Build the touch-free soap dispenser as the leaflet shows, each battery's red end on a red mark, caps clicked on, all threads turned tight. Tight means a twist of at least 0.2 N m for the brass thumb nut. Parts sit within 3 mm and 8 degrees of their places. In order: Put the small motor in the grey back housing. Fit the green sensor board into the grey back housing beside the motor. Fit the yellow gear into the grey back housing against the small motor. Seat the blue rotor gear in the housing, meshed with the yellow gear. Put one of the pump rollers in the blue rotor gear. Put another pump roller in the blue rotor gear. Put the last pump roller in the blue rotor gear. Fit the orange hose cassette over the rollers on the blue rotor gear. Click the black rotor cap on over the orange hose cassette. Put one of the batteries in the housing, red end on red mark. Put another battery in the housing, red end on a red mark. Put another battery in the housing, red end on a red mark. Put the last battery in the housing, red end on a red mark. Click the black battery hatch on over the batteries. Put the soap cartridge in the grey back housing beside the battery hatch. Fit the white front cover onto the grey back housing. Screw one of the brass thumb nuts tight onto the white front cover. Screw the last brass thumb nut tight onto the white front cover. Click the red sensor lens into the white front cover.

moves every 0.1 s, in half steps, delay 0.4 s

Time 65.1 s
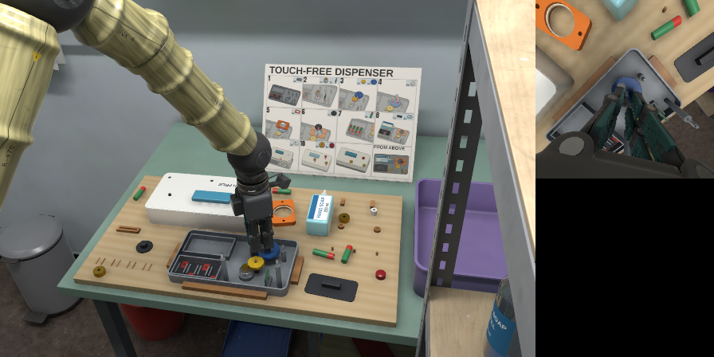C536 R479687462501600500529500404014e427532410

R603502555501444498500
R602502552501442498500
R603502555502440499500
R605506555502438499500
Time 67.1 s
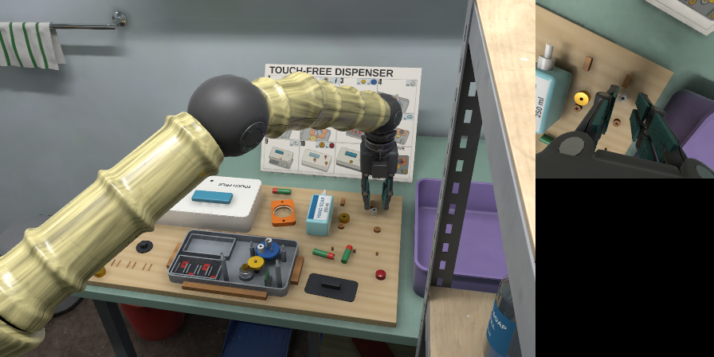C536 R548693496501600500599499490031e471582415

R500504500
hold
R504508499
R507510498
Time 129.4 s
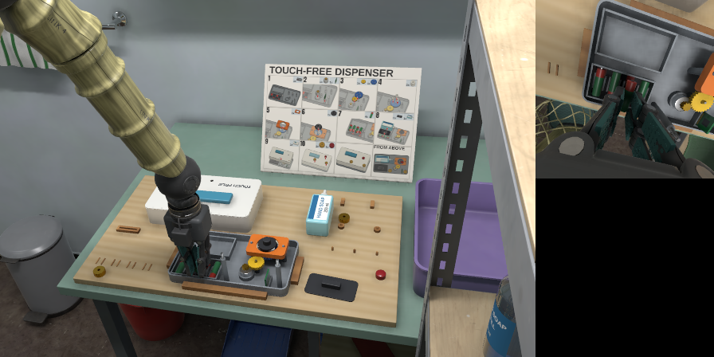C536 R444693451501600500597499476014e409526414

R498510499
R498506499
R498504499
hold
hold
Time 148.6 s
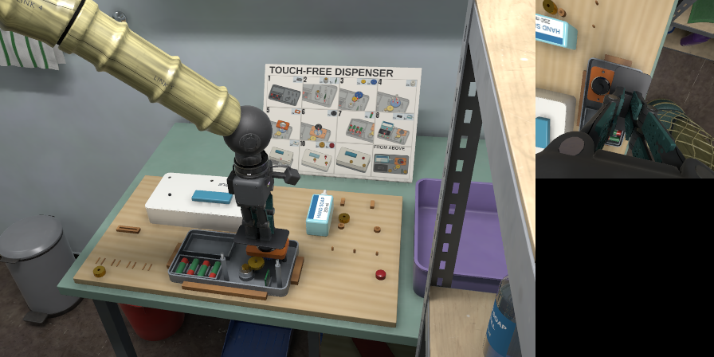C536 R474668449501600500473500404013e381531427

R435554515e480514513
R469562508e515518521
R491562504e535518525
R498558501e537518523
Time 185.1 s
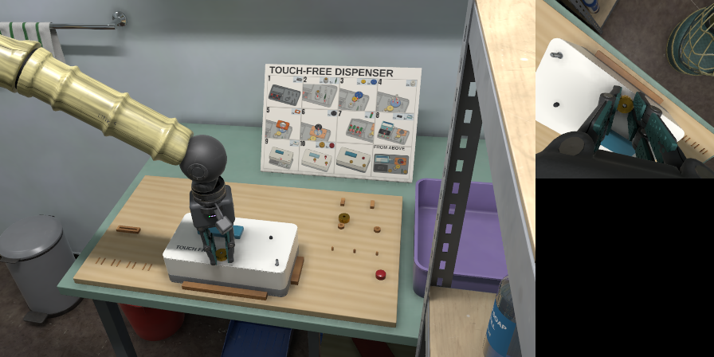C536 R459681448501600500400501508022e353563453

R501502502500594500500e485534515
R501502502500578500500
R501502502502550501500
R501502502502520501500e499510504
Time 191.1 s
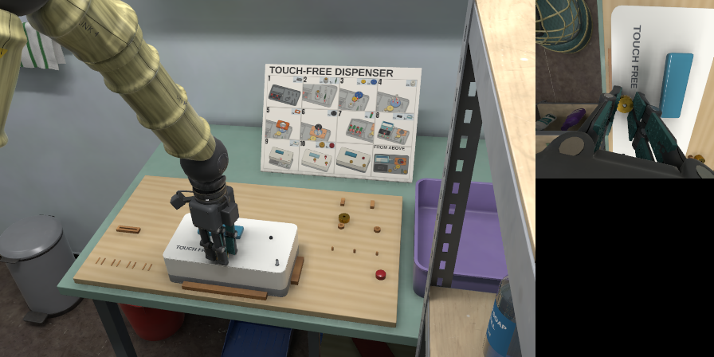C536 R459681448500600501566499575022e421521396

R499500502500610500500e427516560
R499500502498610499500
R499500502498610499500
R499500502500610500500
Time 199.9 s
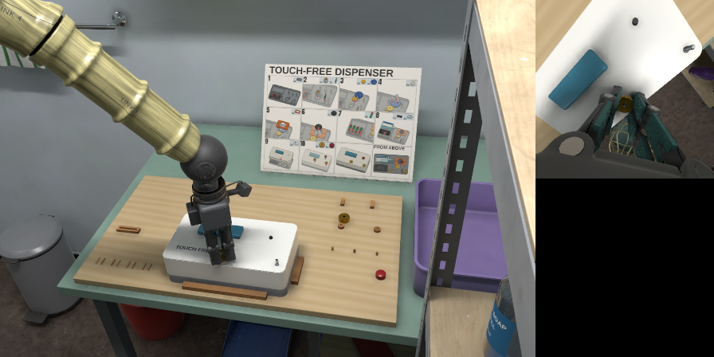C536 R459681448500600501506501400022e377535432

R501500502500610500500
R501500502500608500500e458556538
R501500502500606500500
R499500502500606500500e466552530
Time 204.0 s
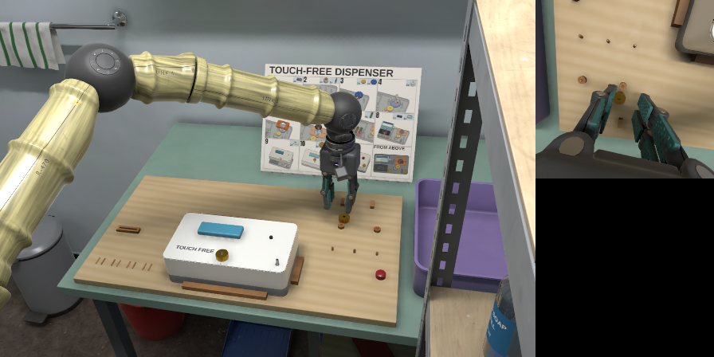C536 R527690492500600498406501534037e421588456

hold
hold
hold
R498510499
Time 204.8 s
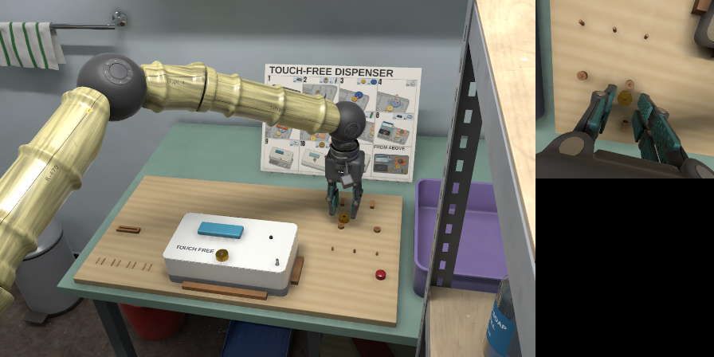C536 R528695493501600499406501533037e423590457

R498512499
hold
R500500500
R498500499500500500475
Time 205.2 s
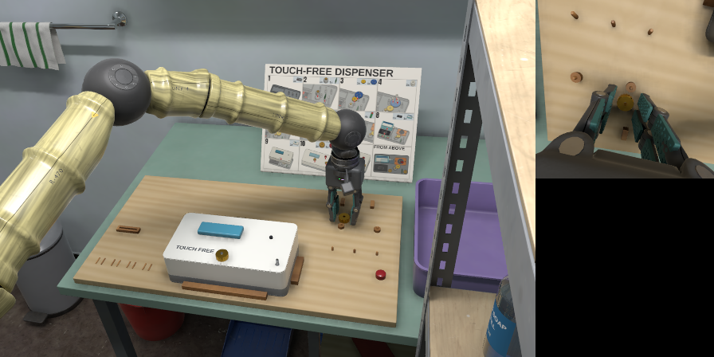C536 R528700493501600499406501533037e424593457

hold
hold
hold
hold
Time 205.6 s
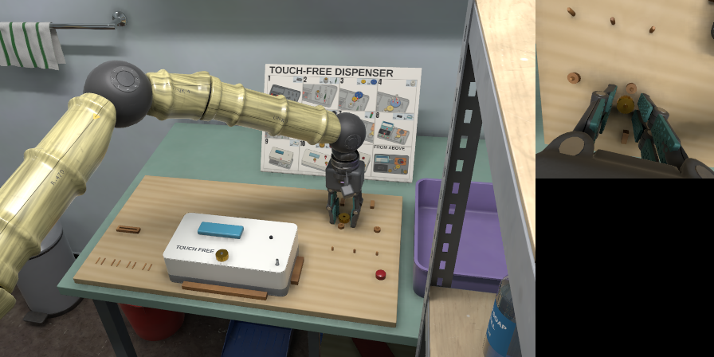C536 R528701493501600499406501533037e424593457

hold
R497478497501498498500e489490501
R492458491501494498500e482474499
R473442465500480500500
R453438439500464500500
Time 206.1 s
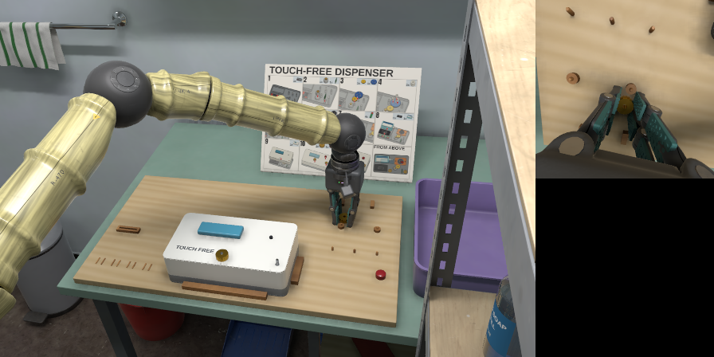C536 R528701493501600499406501533022e424593457

R438440418500448500500
R431444407498436501500
R428448404498430501500e460390451
R428452402498426501500
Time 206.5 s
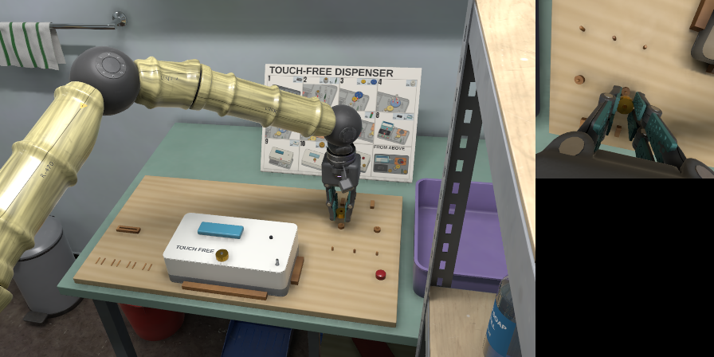C536 R523691485502600500402502518022e417580455

R428452402498426501500
R428452402498430501500
R433460408498440501500
R438470418498452501500
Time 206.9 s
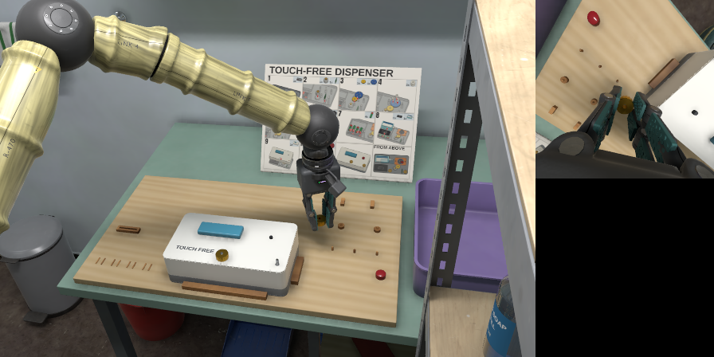C536 R508680465501600501406502467022e409554443

R453492439498466501500
R470510460498480501500
R485518479498490501500
R495516494
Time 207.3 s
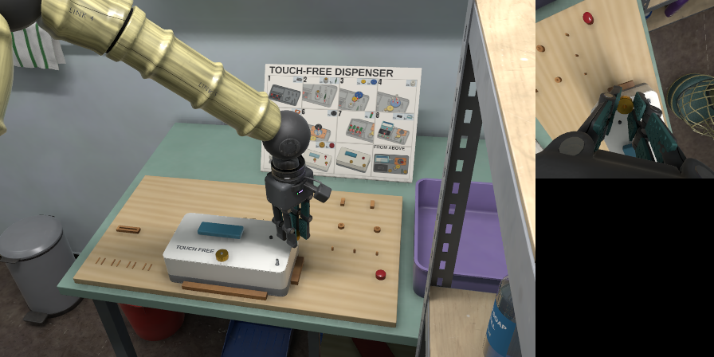C536 R493671445501600501430501428022e404534425

R498508499
R500502500
R500500500
hold
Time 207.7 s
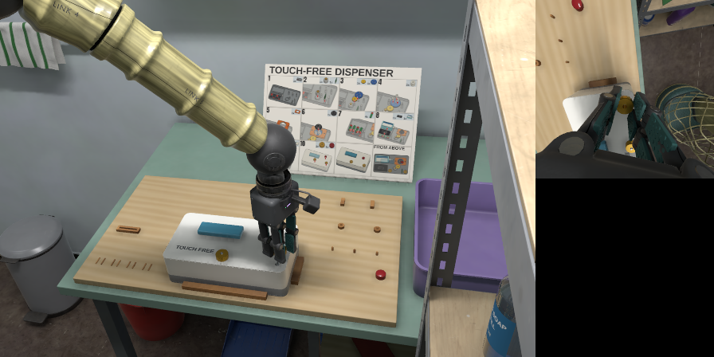C536 R490674439500600500438500422022e405531422

R498500499
R498500499
hold
hold
R492508506501500498500
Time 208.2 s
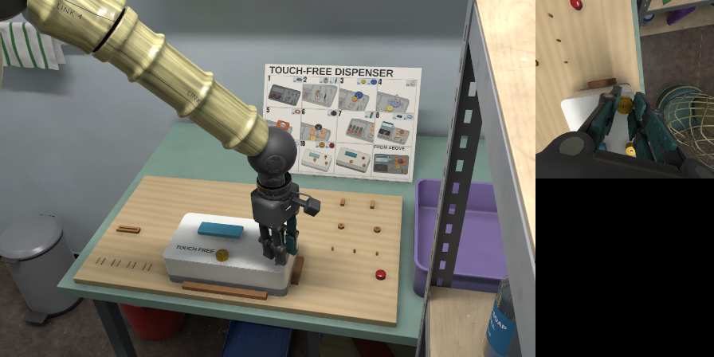C536 R490675439500600500437500422022e406531422

R485516510
R488518507499500498500
R496516501
R500512500
R500510500
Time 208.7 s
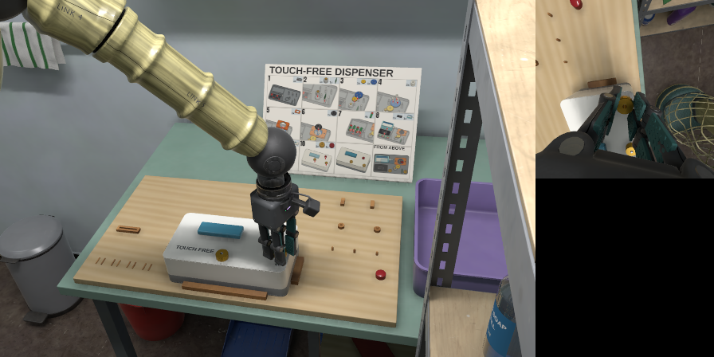C536 R489676440501600500437501422022e405532423

R498510499
R498512499
R500510500
R500506500
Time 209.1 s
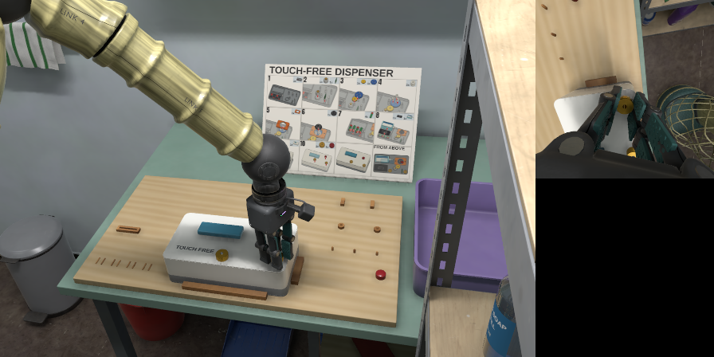C536 R488680441502600500437501422022e406533424

R500504500
hold
hold
R500504500500526500500
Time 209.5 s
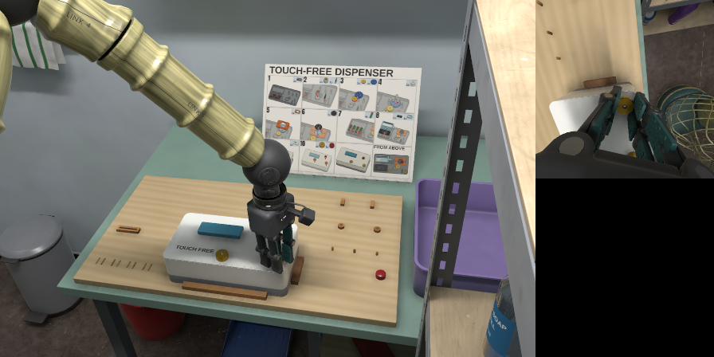C536 R488682441501600500437501422022e408534425

R500504500500556500500
R500504500500578500500e457538554
R500504500500594500500
R500504500500602500500
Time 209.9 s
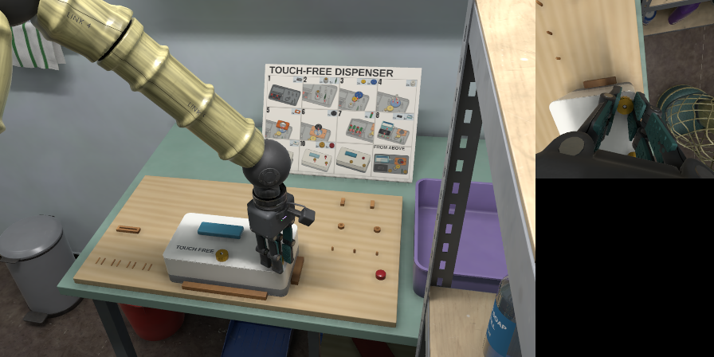C536 R488682441501600500435501424022e407535426

R500504500500604500500
R500504500500604500500
R500504500501602498500e458558552
R500504500500602500500
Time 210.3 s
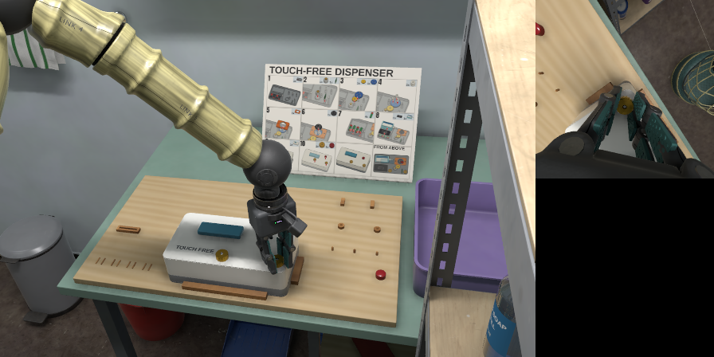C536 R488682441501600500403501477022e397544438

R500504500500602500500e466558544
R500504500500602500500
R500504500500600500500e473554536
R500504500500586500500
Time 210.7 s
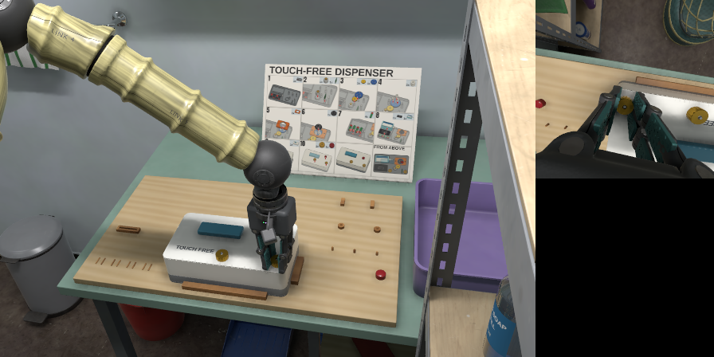C536 R488682441501600500415501553022e388555449

R500504500500566500500
R500504500500536500500
R500502500500512500500
hold
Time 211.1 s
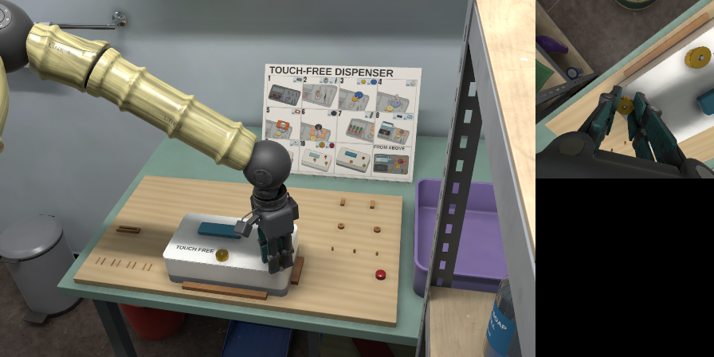C536 R487682441501600500475501597022e382566456

hold
R500504500500500500512
hold
hold
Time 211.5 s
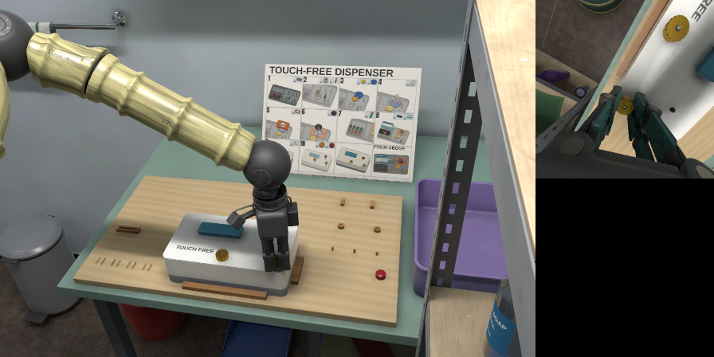C536 R487682441501600500498500600022e381567457

R500500500
R500500500501484498500e500500500
R500500500501458498500
R500500500498430499500
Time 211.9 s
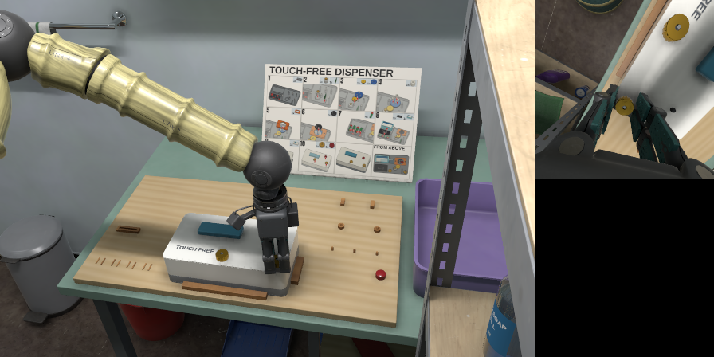C536 R488682441501600500498500600034e382568457

R500500500498408499500e522458473
R499500498498396499500
R498500499498392499500e529448463
R498500499500392500500
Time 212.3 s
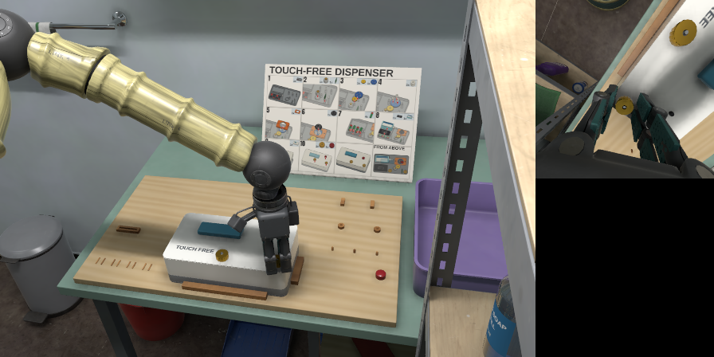C536 R488682441502600500476501597034e383564455

R501500498500392500500e536448454
R501500498498392499500
R498500499499392498500
R498498499501392498500
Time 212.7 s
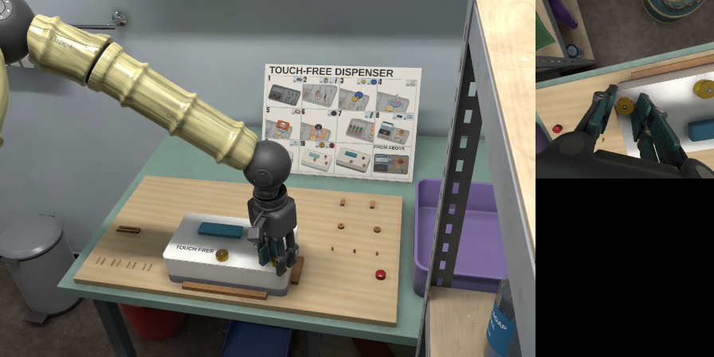C536 R488682441501600499414502551034e390552446

R501498498500392500500
R500500500498392499500
R498500499498392499500
R498498499498392499500
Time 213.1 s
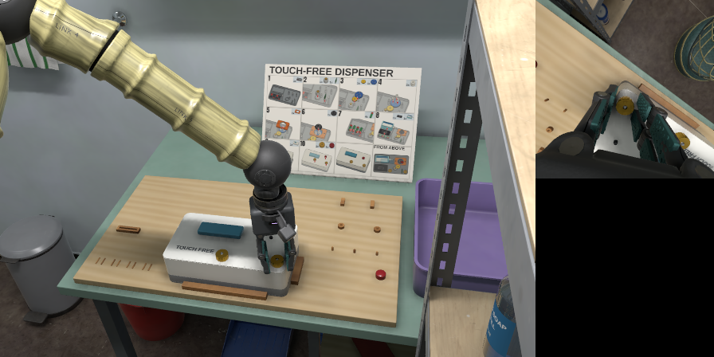C536 R488682441502600500405502470034e400541434

R501498498498392499500
R500498500500392500500
R498498499500392500500
R498498499498394499500
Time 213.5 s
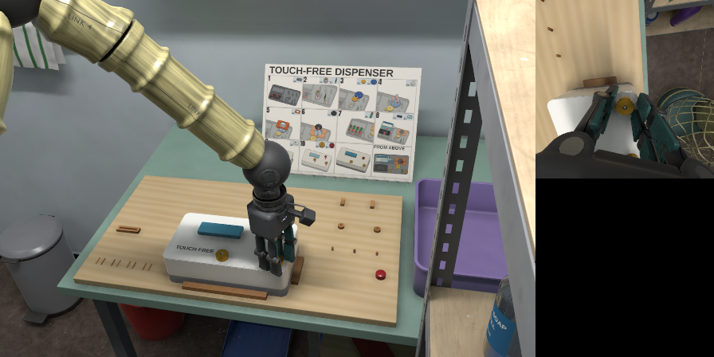C536 R487682441502600500458500409034e412532419

R498498499498394499500
R498500499498392499500
R499500498498392499500e552498442
R498498499499394502500
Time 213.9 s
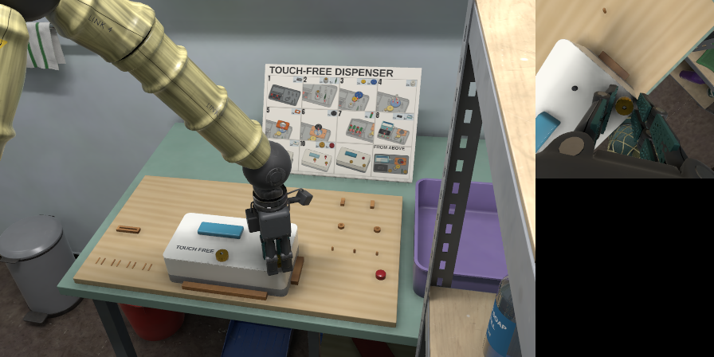C536 R488682441502600500540499408034e425527404

R500498500499394502500
R500500500498392499500
R498500499498392499500
R498498501500394500500
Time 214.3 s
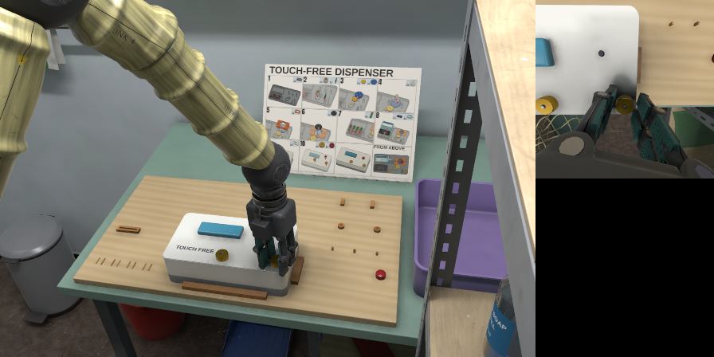C536 R488682440502600500595498468034e438526390

R501498498500394500500
R499498498500402500500e540518455
R498500499500420500500e509504492
R497500503498448499476e493496510
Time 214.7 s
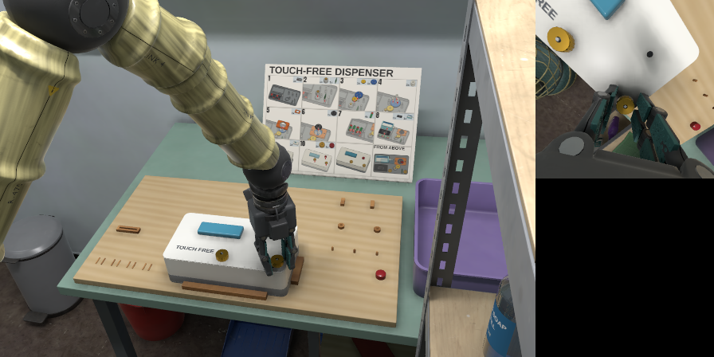C536 R488682441501600499587499549034e450530376

R496498501498478499500
hold
hold
R500498500500516500500
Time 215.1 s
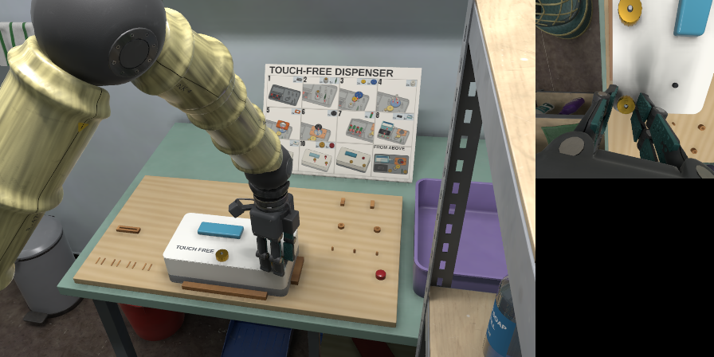C536 R488683441501600500537500593034e455531371

R500498500500542500500
R500498500501570498500
R500498500501594498500
R500498500501606498500
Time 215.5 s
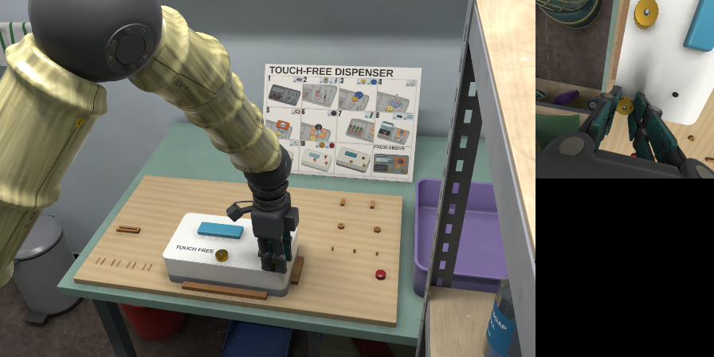C536 R488683441501600499534500594023e454531372

R500498500501610498500
R500498500501610498500
R500498500501608498500
R500498500500608500500e436500571
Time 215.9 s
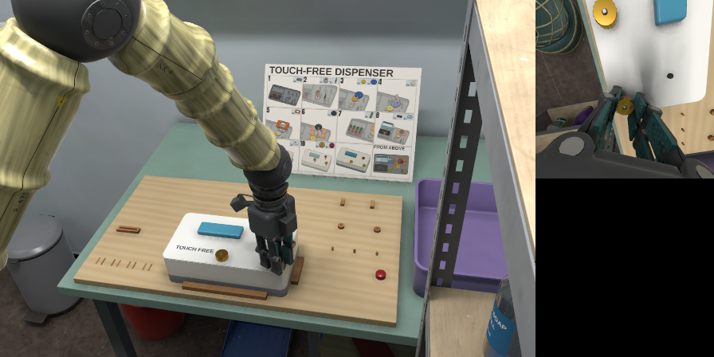C536 R488682441501600500580499560023e444528383

R500498500500610500500
R500498500501608498500
R500498500501608498500
R500498500500608500500
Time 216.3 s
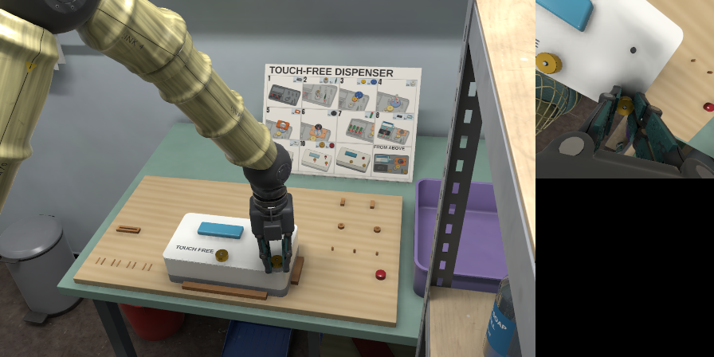C536 R488682441501600500598499481023e432527397

R500500500500608500500
R500500500500608500500
R500500500500608500500
R500500500500608500500
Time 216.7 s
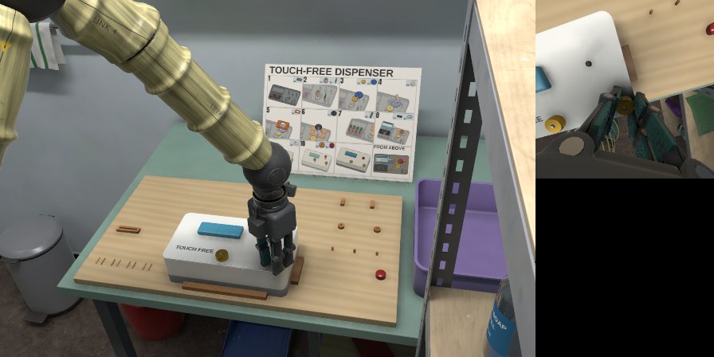C536 R488682441501600500551500414023e419529412

R500500500500606500500e439546574
R500500500500606500500
R499500502501608498500
R502500501501608498500
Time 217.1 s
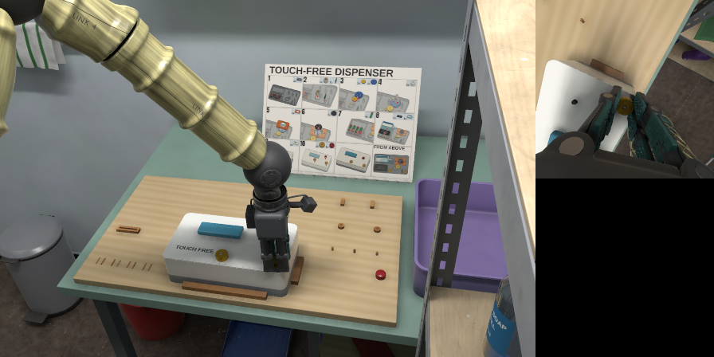C536 R488682440501600500470500405023e406536427

R502500501500608500500e452560559
R502500501500608500500
R500500500500608500500
R500500500500608500500e464556544
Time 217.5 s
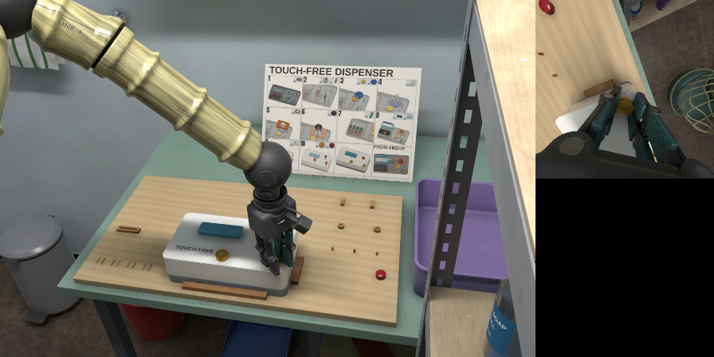C536 R488682440501600500409501458022e395547441

R500500500501608498500
R500500500500608500500e471554535
R500500500500606500500
R500500500501596498500e478544525
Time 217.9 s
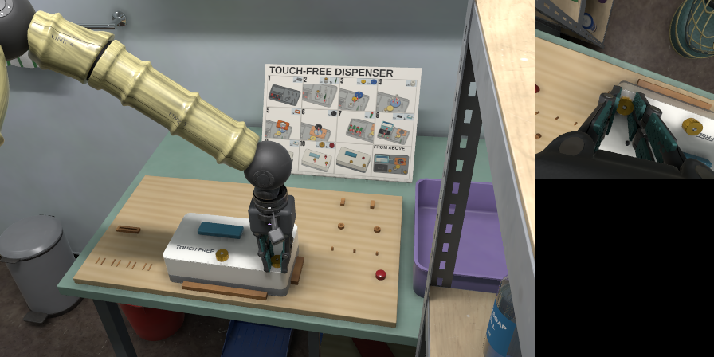C536 R488682441501600500408501539022e386559452

R500500500501580498500
R500500500500556500500e490526514
R500500500500526500500
hold
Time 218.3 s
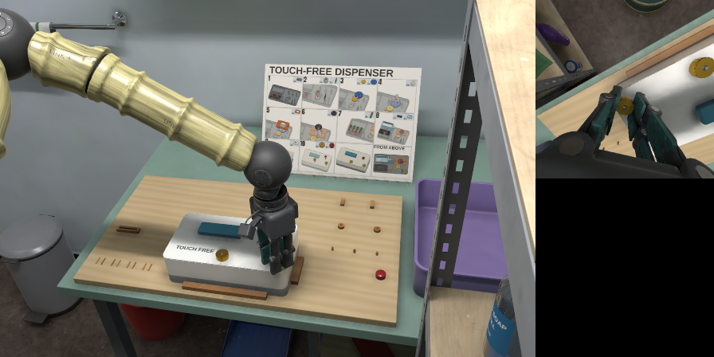C536 R488682441501600500465501594022e381570458

hold
R500500500501500498512
hold
hold
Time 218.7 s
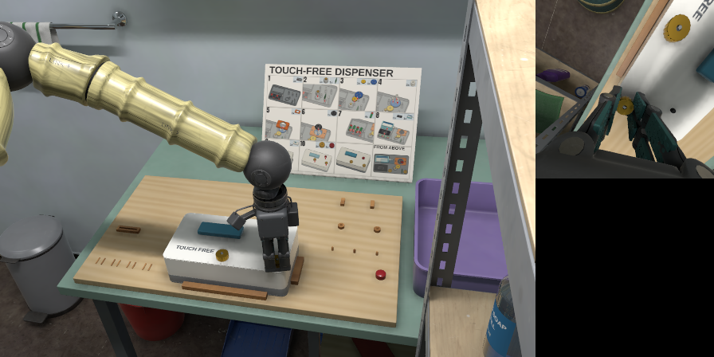C536 R488682441501600499498501600022e379574460

hold
R501500498500496500500
R501500498500474500500
R499500498500446500500e512480489
